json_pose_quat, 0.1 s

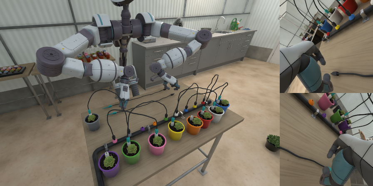R 424 -221 54, -17 -31 -93, 94 -33 -6, 18, tips 24 31 133, 25 85 135, 9 54 93. L 432 242 60, -9 35 -93, -80 -58 -14, 18, tips 24 -31 133, 25 -85 135, 9 -55 93. Base. Camera 1145 -426 637, -75 37 -54, 46 89 -3
{"right": {"position": [0.424, -0.221, 0.054], "rotation": [0.080, 0.799, 0.573, -0.162], "gripper": 0.018, "thumb": [0.024, 0.031, 0.133], "index": [0.025, 0.085, 0.135], "middle": [0.009, 0.054, 0.093]}, "left": {"position": [0.432, 0.242, 0.060], "rotation": [0.140, -0.880, 0.438, 0.122], "gripper": 0.018, "thumb": [0.024, -0.031, 0.133], "index": [0.025, -0.085, 0.135], "middle": [0.009, -0.055, 0.093]}, "base": [0.000, 0.000, 0.000]}

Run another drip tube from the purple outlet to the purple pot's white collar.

{"right": {"position": [0.381, -0.255, 0.051], "rotation": [0.123, 0.798, 0.548, -0.218], "thumb": [0.024, 0.032, 0.133], "middle": [0.008, 0.054, 0.093]}, "left": {"position": [0.388, 0.249, 0.055], "rotation": [0.166, -0.846, 0.465, 0.201], "gripper": 0.019, "thumb": [0.024, -0.031, 0.134], "middle": [0.009, -0.055, 0.092]}}
